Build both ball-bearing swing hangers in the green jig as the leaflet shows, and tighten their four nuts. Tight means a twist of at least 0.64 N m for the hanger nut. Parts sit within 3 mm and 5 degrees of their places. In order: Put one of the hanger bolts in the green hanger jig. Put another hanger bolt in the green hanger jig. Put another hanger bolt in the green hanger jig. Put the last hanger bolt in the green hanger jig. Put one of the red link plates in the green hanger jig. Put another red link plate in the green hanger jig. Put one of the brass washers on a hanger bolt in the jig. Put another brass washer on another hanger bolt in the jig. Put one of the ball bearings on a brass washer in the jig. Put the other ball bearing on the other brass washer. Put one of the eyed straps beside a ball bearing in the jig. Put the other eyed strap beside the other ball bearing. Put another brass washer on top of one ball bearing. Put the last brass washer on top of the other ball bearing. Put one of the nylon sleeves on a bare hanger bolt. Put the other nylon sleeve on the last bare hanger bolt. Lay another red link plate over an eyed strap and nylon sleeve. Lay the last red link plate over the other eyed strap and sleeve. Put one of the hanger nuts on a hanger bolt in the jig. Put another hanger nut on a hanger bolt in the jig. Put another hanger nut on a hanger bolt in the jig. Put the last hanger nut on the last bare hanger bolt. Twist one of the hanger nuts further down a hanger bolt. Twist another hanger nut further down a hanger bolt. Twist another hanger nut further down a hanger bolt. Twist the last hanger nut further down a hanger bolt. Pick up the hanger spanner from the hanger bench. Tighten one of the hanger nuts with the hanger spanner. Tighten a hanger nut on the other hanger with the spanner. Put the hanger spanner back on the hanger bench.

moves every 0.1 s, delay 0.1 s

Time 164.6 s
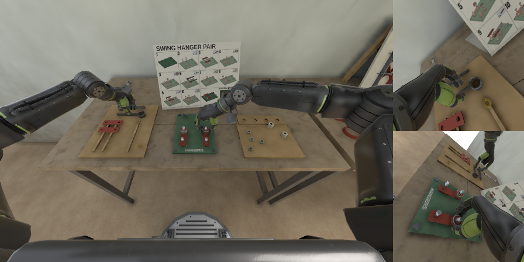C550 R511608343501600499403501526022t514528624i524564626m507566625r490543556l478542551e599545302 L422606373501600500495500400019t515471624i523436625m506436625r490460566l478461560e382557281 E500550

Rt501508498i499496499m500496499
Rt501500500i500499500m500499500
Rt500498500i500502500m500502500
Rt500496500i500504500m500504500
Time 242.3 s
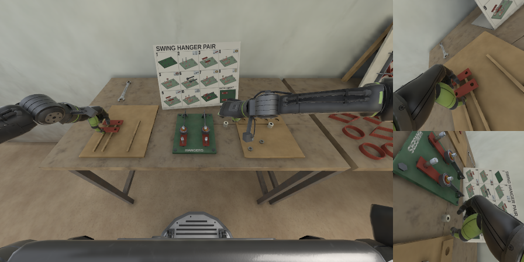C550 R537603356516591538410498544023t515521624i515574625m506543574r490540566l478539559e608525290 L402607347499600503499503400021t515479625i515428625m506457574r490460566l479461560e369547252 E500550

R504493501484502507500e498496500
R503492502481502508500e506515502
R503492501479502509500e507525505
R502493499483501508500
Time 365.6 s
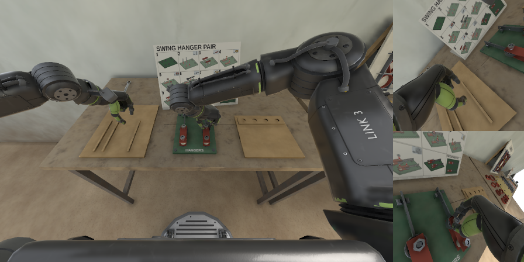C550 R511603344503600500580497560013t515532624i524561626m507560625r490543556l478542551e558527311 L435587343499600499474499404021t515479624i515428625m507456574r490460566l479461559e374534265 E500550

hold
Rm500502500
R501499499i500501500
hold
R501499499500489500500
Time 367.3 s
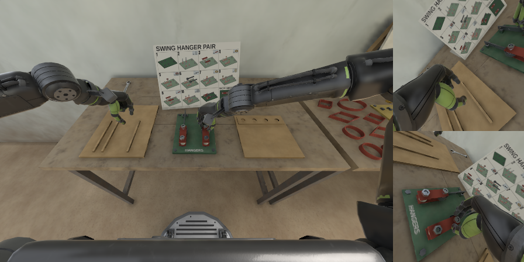C550 R511603343498600502424498565021t515529624i524565625m507565625r490539564l478539559e594522299 L435587343499600499474499404021t515479624i515428625m507456574r490460566l479461559e374534264 E500550

R501499500501476500500r500501501e512524502
R501500500501476501500r500501501e517541504
R502500499500474501500e514548505
R502499499500469500500e506552507
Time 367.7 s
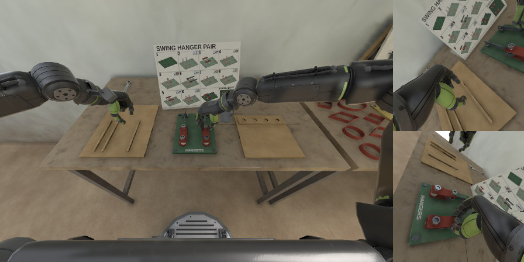C550 R511602343497600502408496538021t515529624i524565625m507565625r490540566l478539559e600536300 L435587343499600499474499404021t515479624i515428625m507456574r490460566l479461559e374534264 E500550

R502499500500464499500e495549510
R502499500500458500500
R501499500500454500500
R500500500501452500500
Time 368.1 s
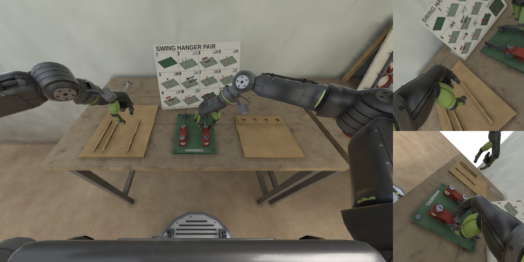C550 R511602343496600499404496474021t515529624i524565625m507565625r490540566l478539559e593552306 L435587343499600499474499404021t515479624i515428625m507456574r490460566l479461559e374534264 E500550

R500499501501451500500e454503520
R500499501500451500500
R500498501501451499500e446492515
R500499500501452499500
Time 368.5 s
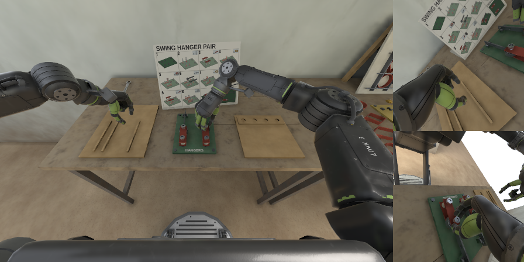C550 R511602344495600497446495416021t515529624i524565625m507565625r490540566l478539559e573552313 L435587342499600499474499404021t515479624i515428625m507456574r490460566l479461559e374534264 E500550

R500498500501452499500
R500499500501454498500e449491502
R501499501502456498500e454477500
R501498501502464499500t500504500i500496500m500496500e464473498
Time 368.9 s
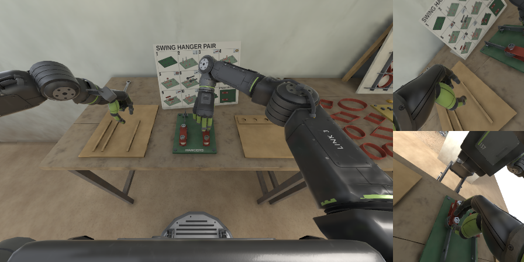C550 R511602344497600495504495400021t515529624i524565625m507565625r490540566l478539559e552547315 L435587342499600499474499404021t515479624i515428625m507456574r490460566l479461559e374533264 E500550

R502498500501480499500
Ri500496500
R502499500501499499500t500503500i500496500m500501500
Ri500499500m500499500
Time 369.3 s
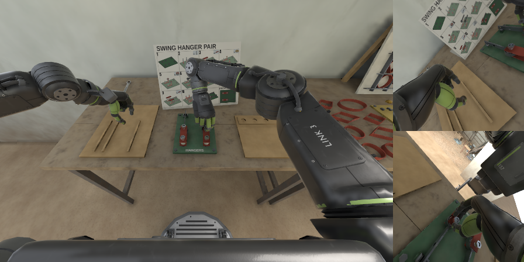C550 R511602344499600495529496404014t515532624i524561625m507562625r490540566l478539559e548544314 L435587342499600499474499404021t515479624i515428625m507456574r490460566l479461559e375534264 E500550

Rt500504499i499498499m500497499r500500497l500501498
R501499499500506500500l501500497
R501499499500524500500t501505499i499497499m500495499
R502499498500540500500t501506498i500496499r500500497l501501498
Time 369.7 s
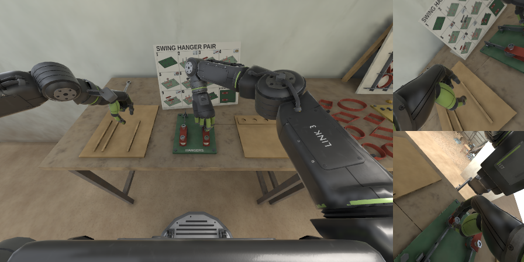C550 R511602344499600496514496401012t515534624i523560625m507563625r490540563l479539557e551545315 L435587342500600499474499404021t515479624i515428625m507456574r490460566l479461559e375534264 E500550

R503499498500547501500t501507498m499494498l500501498
R503499498501549501500t501508498r500500497l500500498
R502499498500549500500t501509497i499496499m499493497r500500497l500500498e553497492
R501499498500549500500l500501498
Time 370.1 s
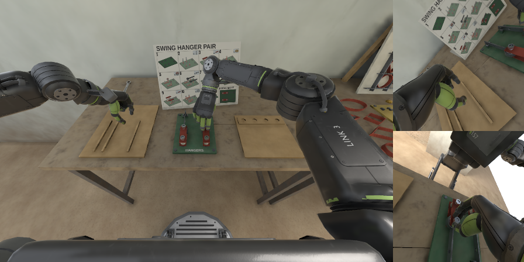C550 R511602344497600497445496416010t515535624i524559625m506562625r491540560l479540554e572545313 L435587342499600499474499404021t515479624i515428625m507456574r490460566l479461559e374534264 E500550

R501499498500549501500r499501497l500501498e550491485
R501499498500548501500l500501498
R501499498501548501500t500509498
R501499498501548501500r500501499l500501499e532476480
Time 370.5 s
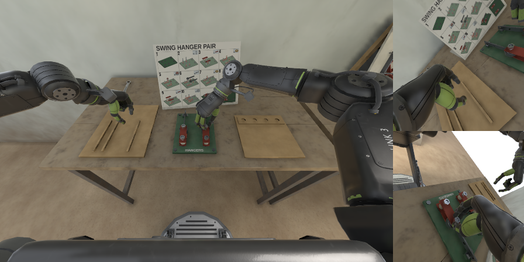C550 R511602343497600499406497465010t516535623i524559625m506562625r490541557l478541552e591540306 L435587342499600499474499404021t515479624i515428625m507456574r490460566l479461559e374534264 E500550

R500499498501545501500
R500499498500541501500e503456485
R500499498500529501500t499509497r500501499
R500499499500517501500
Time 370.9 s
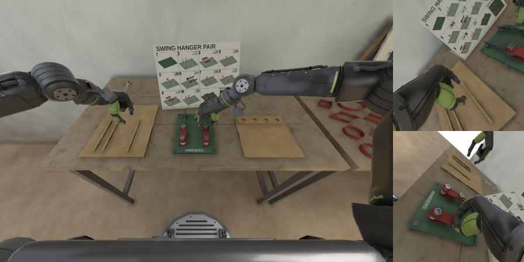C550 R511602343497600501404497528010t516535624i524559625m506562625r490542557l478542551e594523300 L435587343499600499474499404021t515479624i515428625m507456574r490460566l479461559e374534264 E500550

R500499499500511500500
R501499499501509500500
R501499499501508500500
R500499499500508500500
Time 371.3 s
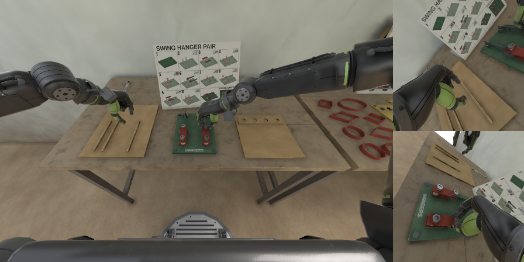C550 R511602343497600502410496544010t515535624i524558625m506562625r490542556l478542551e589515298 L435587343499600499474499404021t515479624i515428625m507456574r490460566l479461559e374534264 E500550

R500499499500509500500
R501499500500509500500
R501499500500509500500e480481496
R501499499500509500500e486488497
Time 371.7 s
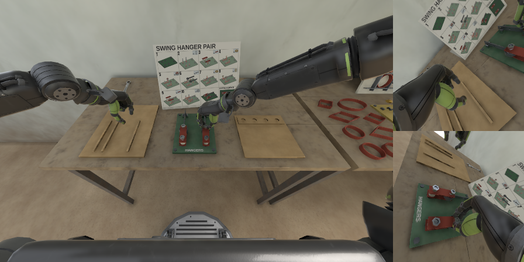C550 R511603343498600502418497557010t515535624i524558625m506562625r490542556l478542551e580506296 L435587343499600499474499404021t515479624i515428625m507456574r490460566l479461559e374534265 E500550

R501499499500510500500e494494498
R501499499500512500500
R501499499500515500500
R501499500500516500500
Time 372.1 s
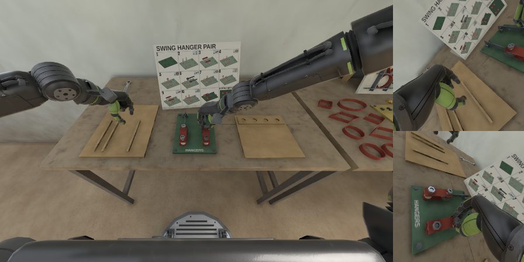C550 R511603343498600502429498570010t514535624i524558625m506562625r490542556l478542551e583507297 L435587343499600499474499404021t515479624i515428625m507456574r490460566l479461559e374534265 E500550

R501499500501516500500
R500499500501516500500
R500499499500517501500
R500499499500527500500
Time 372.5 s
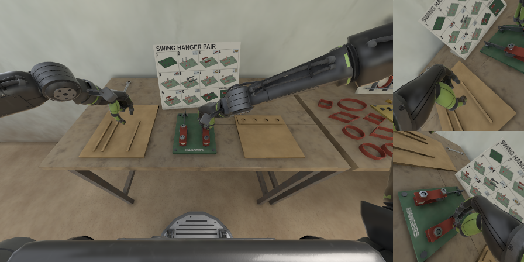C550 R511603343499600503445497584010t514535624i524558625m506562625r490542556l478542551e585512299 L435587343499600499474499404021t515479624i515428625m507456574r490460566l479461559e374534264 E500550

R500499500500540500500e480508513
R499499500500547500500
R500499500500549500500
R500499501500548500500e465518517
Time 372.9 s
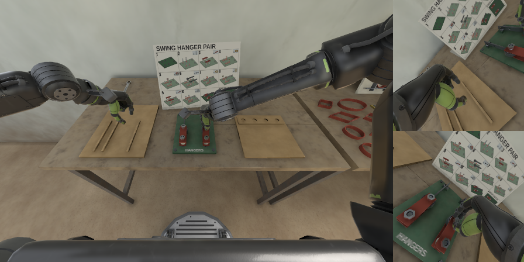C550 R510603343501600502502498600010t514535624i524558625m506562625r490542556l478542551e573515305 L435587343499600499474499404021t515479624i515428625m507456574r490460566l479461559e374534264 E500550

R500499501500548500500e469528518
R501500500500548500500
R501500500499547499500
R501499499499530499500
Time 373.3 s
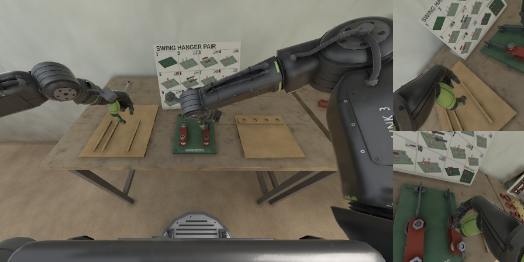C550 R510603344503600501573498568010t514535624i523558625m506562625r490542556l478542551e559524310 L435587343499600499474499404021t515479624i515428625m507456574r490460566l479461559e374534264 E500550

hold
R502499499500502500500
hold
hold
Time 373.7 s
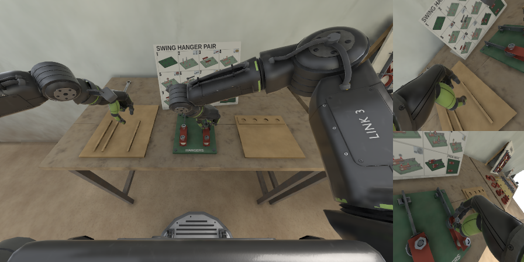C550 R510603343503600500580497560010t514535624i523558625m506562625r490542556l478542551e557525311 L435587342499600499474499404021t515479624i515428625m507456574r490460566l479461559e374534264 E500550

Rt501508498i500499500m500494498
Rt500503499m500498499
Rt500499500i500501500m500501500
Rt500497500i500503500m500503500
Rt500496500i500504500m500504500
hold
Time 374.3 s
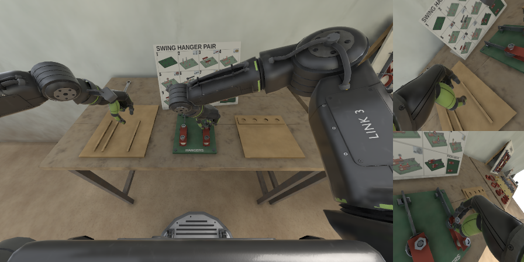C550 R510603343503600500580497560016t514532624i524561625m506565625r490542556l478542551e557525311 L435587343499600499474499404021t515479624i515428625m507456574r490460566l479461559e374534264 E500550

Rm500501500
Rt500498500i500502500m500499500r500500503l501498502
R501499499500498500500t501498500i500502500r500499504l500499502
R501499499500482500500i500502500r500500505l501498505
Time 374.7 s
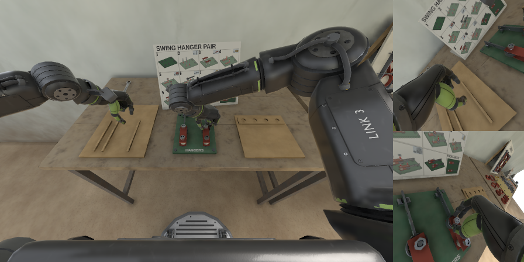C550 R510603343503600500577497564020t514529624i524564625m506565625r490542559l478541553e557525311 L435587342499600499474499404021t515479624i515428625m507456574r490460566l479461559e375534264 E500550

R501499498500463500500i500502500r500499504l500499503e526489495
R502498497500454501500r500500504
R502498497500452501500r500500502l500500502e542492490
R502499498501452500500r500500502
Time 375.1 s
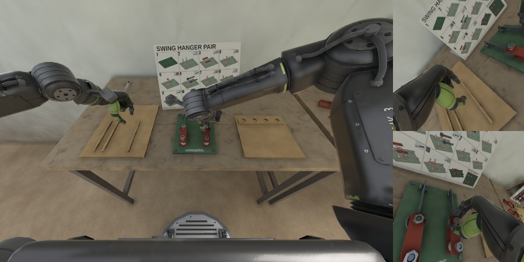C550 R510603343502600502519498598022t515528624i524565625m506565625r490542563l478540557e572521308 L435587342499600499474499404021t515479624i515428625m507456574r490460566l479461559e374534265 E500550

R501499498501452500500r500500502
R501499499500452501500l500500502e544503485
R503499499500453501500r500499501
R503498499500460501500r500499501
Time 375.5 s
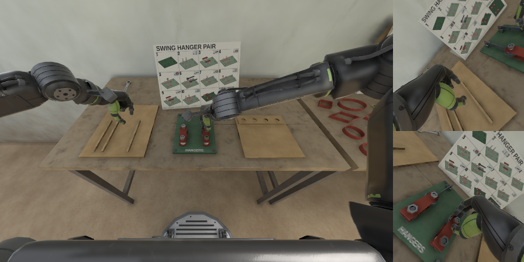C550 R510603343500600503457498590022t515528624i524565625m506565625r490541565l478540559e590522302 L435587343499600499474499404021t515479624i515428625m507456574r490460566l479461559e374534264 E500550

R502499499500468500500e512494491
R501499500500472500500e502487493
R501499500500474501500l501499501
R501499501500476501500e508510500
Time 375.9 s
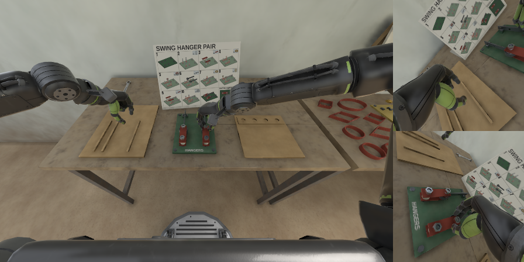C550 R511603343498600502422497563022t515528624i524565625m506565625r490540566l478539559e593519299 L435587343500600499474499404021t515479624i515428625m507456574r490460566l479461559e374534264 E500550

R502499501500477500500e517530503
R502499500500477500500e519542504
R502499499500475500500e515548505
R501499499501469500500e507553507
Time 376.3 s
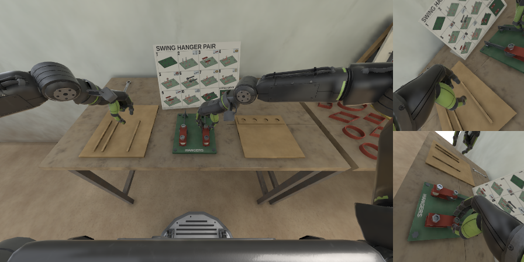C550 R511602343497600501405497532022t515528624i524565625m506565625r490540566l479539560e599535300 L435587343499600499474499404021t515479624i515428625m507456574r490460566l479461559e374534264 E500550

R502500499501463500500e494548511
R502500500500458500500
R501498501500454500500
R500499500500452500500
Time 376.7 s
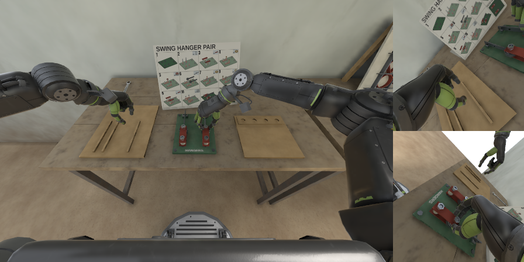C550 R511603343496600499407496463022t515528624i524565625m506565625r490540566l479539560e593552306 L435588342499600499474499404021t515479624i515428625m507456574r490460566l479461559e374534264 E500550

R500499500500452500500e455504519
R500500500501451500500
R500499501501451499500e444495515
R500499501501452499500
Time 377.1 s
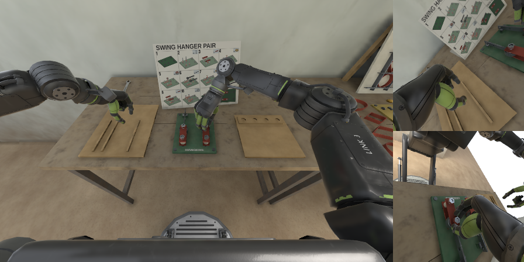C550 R511602343495600496448495415022t515528624i524565625m506565625r490540566l479539560e572552313 L435587342499600500474499404021t515479624i515428625m507456574r490460566l479461559e374534264 E500550

R500498501501452499500e446493506
R500499500501454498500e450491502
R500498500502457498500e456478499
R501499500502465498500t500504500i500496500m500495500e466475497
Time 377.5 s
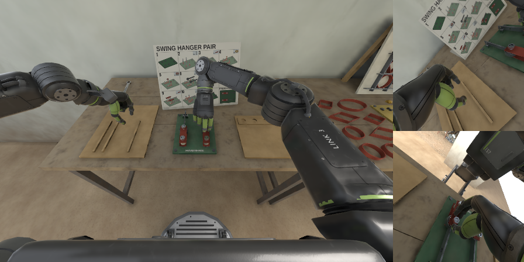C550 R510603343497600495513495401022t515528624i524565625m506565625r490540566l479539560e552548315 L435588342499600499474499404021t515479624i515428625m507456574r490460566l479461559e374534264 E500550

R502498501501481499500
Rm500495500
Rt500503500i500496500m500499499
Rt500501500i499500500m500498499
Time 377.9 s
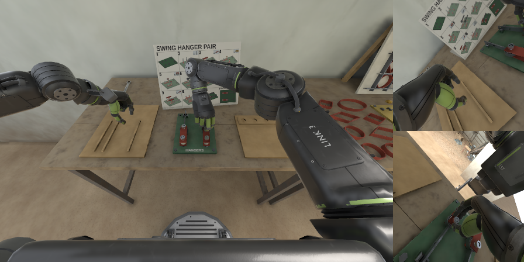C550 R511603344499600495529495405013t515533624i524561625m506562626r490540566l479539560e548544314 L435587342499600499474499404021t515479624i515428625m507456574r490460566l479461559e374534264 E500550

Rt500504499i499499499m500496498r500500498l500501498
R501499499r500500497l501500497
hold
R502499499501508500500t500504499i500498500r500500497l501500497
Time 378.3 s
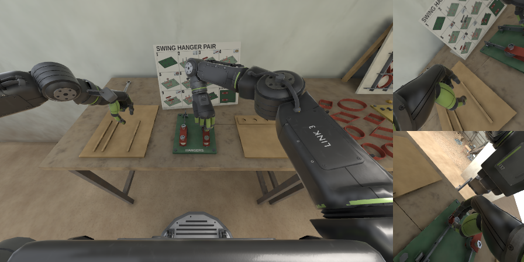C550 R511603344499600495529496405012t515534624i523561624m506562625r490540563l479539557e548544314 L435587342499600499474499404021t515479624i515428625m507456574r490460566l479461559e374534264 E500550

R502499499501526500500r500500497
R502499498500541500500t501506498i500497500m500494498l500500497
R503499498500548500500t501507498r500500497l500500498
R503499498500549500500t501508498i500497499m500493498l500500498
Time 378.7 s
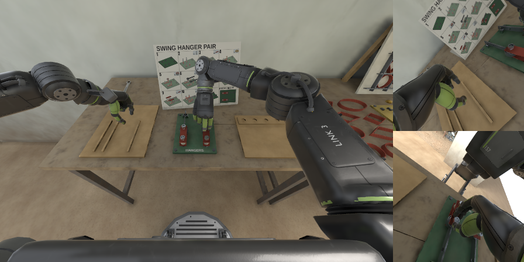C550 R511603344498600497477496403011t515534623i523560625m506561625r491540560l479539554e561546315 L435587342499600499474499404021t515479624i515428625m507456574r490460566l479461559e374534264 E500550

R502499498500549501500r500501497l500501498e553497492
R501499498500549501500
R501499498500549501500e551493484
R502499498500549501500m500493497r499501499l500501499
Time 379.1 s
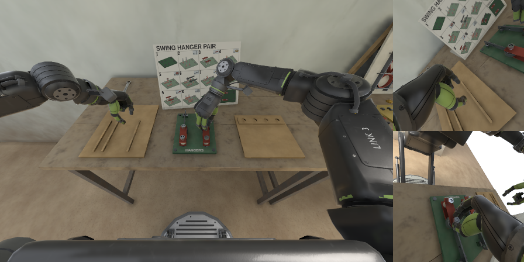C550 R511603343497600499413497451011t515535624i524560625m506561626r491541558l479540552e583543310 L435587342499600499474499404021t515479624i515428625m507456574r490460566l479461559e374534264 E500550

R502499498500549501500r499501499e540483480
R501499497500547501500
R500499497500544501500e517466483
R500499498501540501500t501508497r500501499l500501499
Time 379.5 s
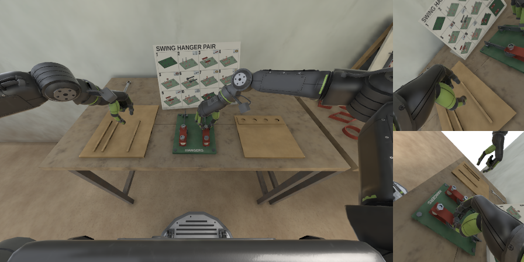C550 R511603343497600500400497509011t515534624i524560625m506561625r490542557l478541552e596533302 L435587342499600499474499404021t515479624i515428625m507456574r490460566l479461559e374534264 E500550

R500499498501529501500
R500499498500516501500
R501499498500510500500
R501499499500509499500e486477497
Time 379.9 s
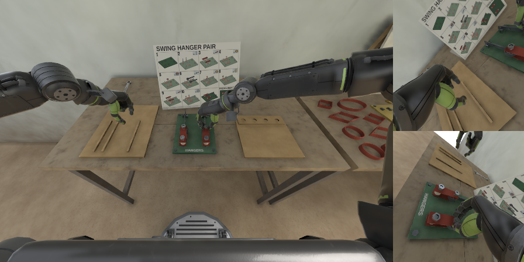C550 R511603343497600502408496540011t515534623i524560625m506561625r490542556l478542551e593521299 L435587343499600499474499404021t515479624i515428625m507456574r490460566l479461559e374534264 E500550

R500499498500509500500
R500498498500509500500
R501498498500509500500
R501499499501509500500e477477495
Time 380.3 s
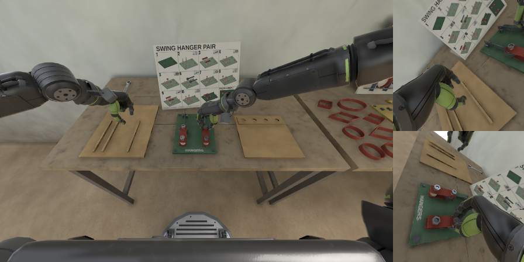C550 R511603343497600502415497552011t515534623i524559625m506561625r490542556l478542551e585510297 L435587342499600499474499404021t515479624i515428625m507456574r490460566l479461559e374534264 E500550

R501499499501508500500e479481495
R501499499500508500500e486488497
R501499498499510500500e495496499
R501499498499513500500
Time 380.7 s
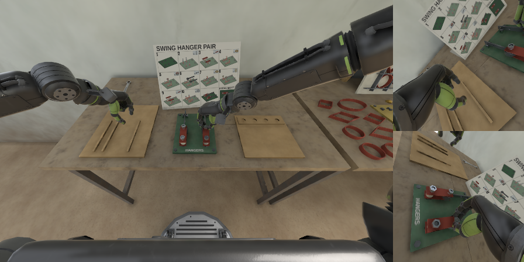C550 R511603343498600502423497564011t515534623i524559625m506561625r490542556l478542551e579504296 L435587343499600499474499404021t515479624i515428625m507456574r490460566l479461559e374534264 E500550

R500499499500516500500
R500499499500517500500
R501499499500517500500
R500498499501517500500
